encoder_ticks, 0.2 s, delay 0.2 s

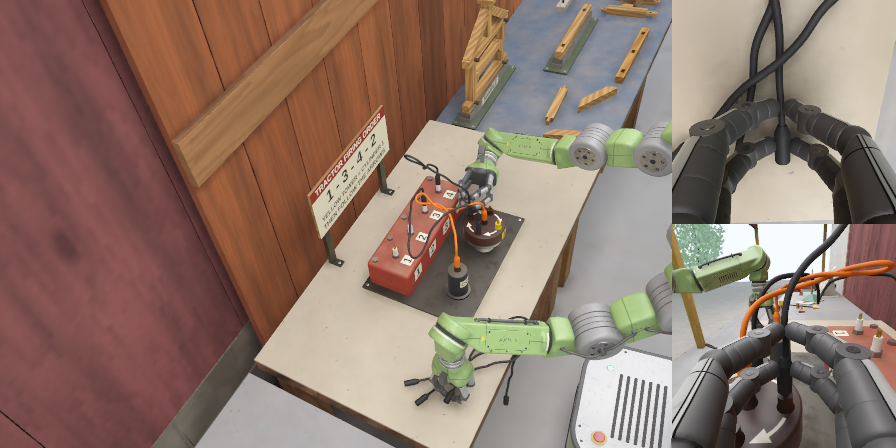R joints 16 33 25 19 137 -134 37, 602 -96 159, 0 100 3, 100 0 -2, 0, tips 19 -6 148, 18 9 149, -18 12 146, -18 -11 146. L joints 24 5 45 55 49 -133 12, 513 388 7, 0 0 -100, -97 23 0, 1, tips 19 6 147, 18 -11 147, -18 -14 146, -18 12 146. Torso joints 684. Base. Camera 271 1082 1423, 38 -57 -73, -90 -39 -16
2231,2422,2328,2265,3612,521,2471,0,19,-6,148,18,9,149,-18,12,146,-18,-11,146,2322,2103,2565,2672,2607,540,2181,1,19,6,147,18,-11,147,-18,-14,146,-18,12,146,684,0,0,2048

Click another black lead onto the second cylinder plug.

2230,2407,2350,2273,3618,520,2488,0,19,26,127,18,-36,115,-18,-26,120,-18,28,120,2321,2103,2560,2673,2601,545,2178,0,19,-8,141,18,10,138,-18,3,139,-18,-5,139,684,0,0,2048
